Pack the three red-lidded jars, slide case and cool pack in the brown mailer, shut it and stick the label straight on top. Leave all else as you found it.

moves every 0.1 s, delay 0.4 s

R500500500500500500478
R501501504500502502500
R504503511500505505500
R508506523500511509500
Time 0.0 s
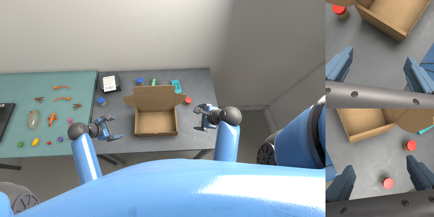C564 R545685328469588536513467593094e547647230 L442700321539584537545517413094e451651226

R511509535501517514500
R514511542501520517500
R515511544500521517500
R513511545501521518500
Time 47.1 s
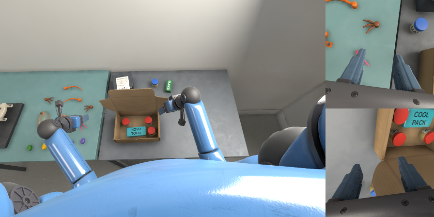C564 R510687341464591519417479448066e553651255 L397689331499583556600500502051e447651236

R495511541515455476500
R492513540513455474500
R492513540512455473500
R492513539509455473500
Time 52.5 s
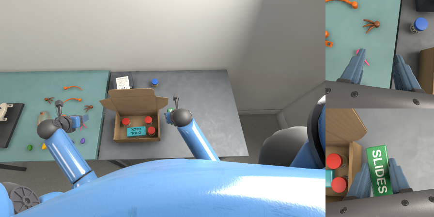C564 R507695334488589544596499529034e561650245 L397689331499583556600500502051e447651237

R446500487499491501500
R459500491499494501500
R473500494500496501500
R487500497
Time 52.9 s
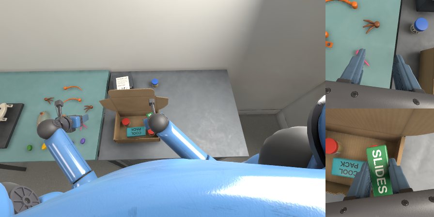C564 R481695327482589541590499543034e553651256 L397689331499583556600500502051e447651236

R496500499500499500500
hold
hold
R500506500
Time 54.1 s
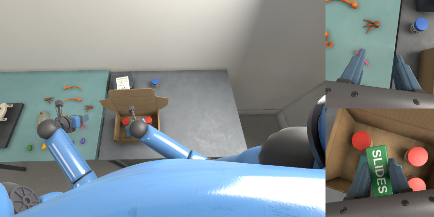C564 R465707324478589539586500550034e546651260 L397689331499583556600500502051e447651236

hold
hold
hold
hold
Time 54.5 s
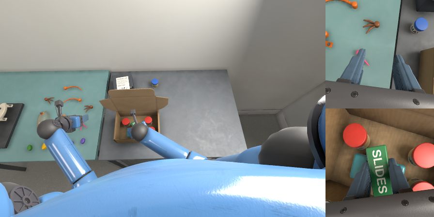C564 R465714324477589539586500550034e546651260 L397689331499583556600500502051e447651236

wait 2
R500492499 L502498503500510505479
R501484499 L504496507500522510500
R502472498500501501500 L506493511500533515500
R505462499499504501487 L507491513501542519500
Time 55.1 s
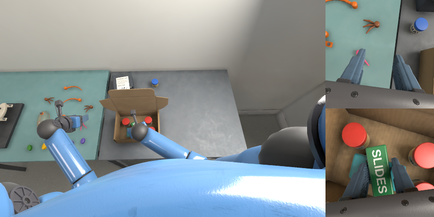C564 R465714324478589539586500550043e546651260 L397689331499583556600500502051e447651236

R514462501496511503500 L508491514501546521500
R523468504493520505500 L508491514502546521500
R530475507490528506500 L508491514503546520500
R535480508489532507500 L507491514504547520500
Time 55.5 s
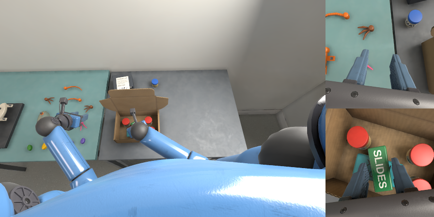C564 R466702323477589539588501548043e548651259 L399686335507583555588521457030e444651241

R538482508488533509500 L507491514506547519500
R539482509488534509500 L508490514507547518500
R539480509488534509500 L508491513507547518500
R540480509488533510500 L507491513508547517500
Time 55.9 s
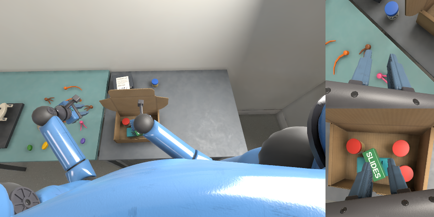C564 R476691326482592535598512517030e550651258 L402683340516585550539541417030e438650249

R541479510488532511500 L507491513510547516500
R541478511488533512500 L507491513511547515500
R543477512488532512500 L508491512512547514500
R542477516487530513500 L509491511513547514500
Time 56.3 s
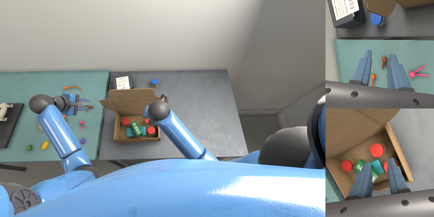C564 R493682329484595527590525465030e553651256 L406679346526586543465550421030e433648258

R531484530486527514500 L510491509514547513500
R518491546485525514500 L512491508514547512500
R509496555484522513500 L514493506515547510500
R504498557485518512500 L516493504516547509500
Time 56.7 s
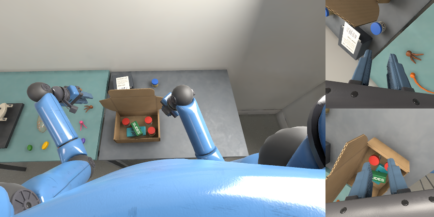C564 R514671335475595517552528419030e552651258 L410675352536586535411544485030e429645266

R502499554486515511500 L516493502517547509500
R502498546488513509500 L516493501517546509500
R501498532491509506500 L514493500514538507500
R500499519495505504500 L510495500510528505500
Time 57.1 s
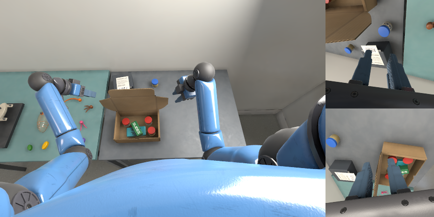C564 R519669357459591505518514402030e550648281 L416671355544586525421524556030e427642272

R500499509 L505497500505515502500
hold
L500499499500500500500
R499500499500500500500
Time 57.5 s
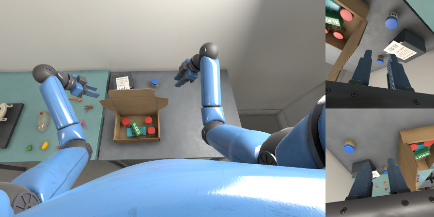C564 R519669371451587499503500400030e551642297 L421669355547586518459504591030e427640276

L500500500
B496505496
B489513490
B482523483
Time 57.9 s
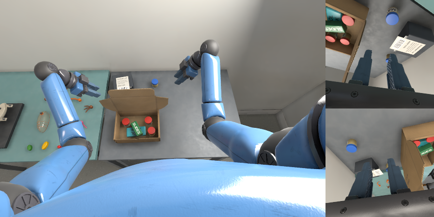C564 R520668373450587499502500400030e551642297 L422668355547587516467501594030e427640277

L497498495501500500500 B476530478
B472534475
B471535474
B474533475
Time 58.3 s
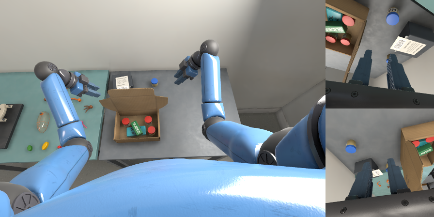C564 R519669372450586498502499400030e550641295 L421669355547587516467501594030e426640275

B478529478
B483521483
B490512489
hold
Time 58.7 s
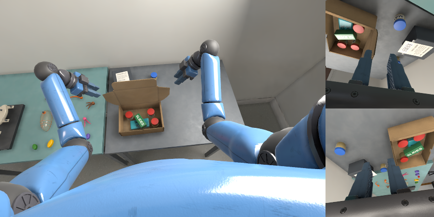C564 R520668373450587499502500400030e551642297 L422668356547587517467500594030e427640277

hold
hold
hold
hold
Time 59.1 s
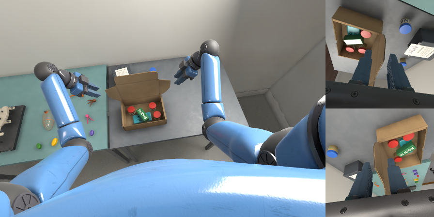C564 R520668373450587499502500400030e552642298 L422668356547587517467500594030e428640277

hold
R498502500 L498503500 B500500500
R499508503 L499508503
R499515507 L499514507
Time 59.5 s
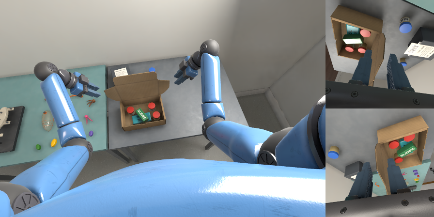C564 R519669373450586498502500400030e551642297 L422669355547587516467500594030e427640276

R498518509 L498518510
R497515507 L497515508
R497510504 L497510504
L498504501501500500500
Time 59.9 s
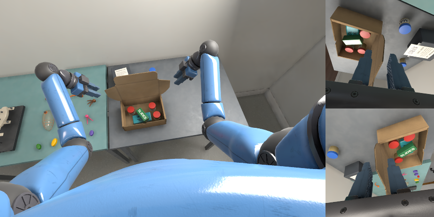C564 R519671374450587499502500400030e551641298 L422671357547587516467500594030e427640278

R500500500
hold
hold
R495502499501498500496 L506502501500502500496
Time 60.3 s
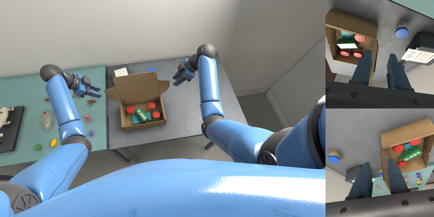C564 R518677376450587498503499400030e551641299 L420677359547587516467500594030e427639278

R489503498501496500500 L511504501500504500500
R482505497500492500500 L518505502500507500500
R478506496500490500500 L523506503500509500500
R480506496500492500500 L521506504500508500500
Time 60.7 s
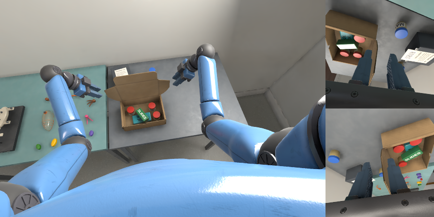C564 R518677377450587499503500400030e550641299 L420677359547587517467500594030e427639278

R487505497500495500500 L514504503500506500500
R494502499500497500500 L507501501
hold
hold
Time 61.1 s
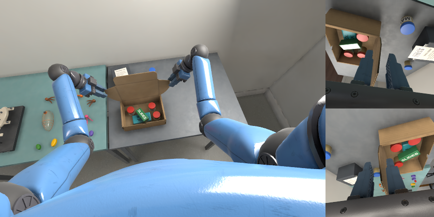C564 R509680375451587493516500401026e547640301 L430680361549587511479500598026e430639280

R500499500500500500474 L500500499500500500474
hold
hold
hold
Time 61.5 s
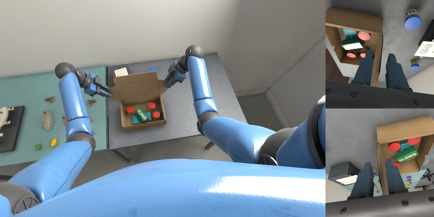C564 R507680375451587491518500402026e546639301 L431680361549587509482500598026e430639281

L500499500
hold
hold
hold
